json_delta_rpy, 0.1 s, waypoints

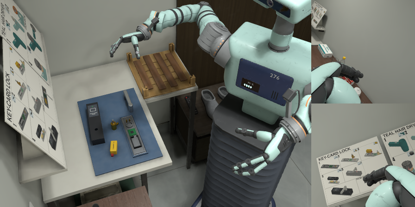R 240 -479 487, 82 44 -37, 51 -85 11, 81, tips 13 -10 103, 18 89 104, 3 90 105. L 484 93 618, 33 -87 -37, -89 -42 19, 81, tips 13 10 103, 18 -89 104, 3 -89 105. Base. Camera 967 238 1261, -55 -44 -72, -60 80 -3

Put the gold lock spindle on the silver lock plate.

{"right": {"position": {"x": -2.3, "y": 0.6, "z": 1.0}, "rotation": {"roll": -0.2, "pitch": -0.1, "yaw": -0.1}}, "left": {"position": {"x": -2.4, "y": 0.8, "z": 1.0}, "rotation": {"roll": -0.1, "pitch": -0.3, "yaw": 0.1}}, "base": {"forward": 14.1, "left": -5.0, "turn_left": 3.2}}
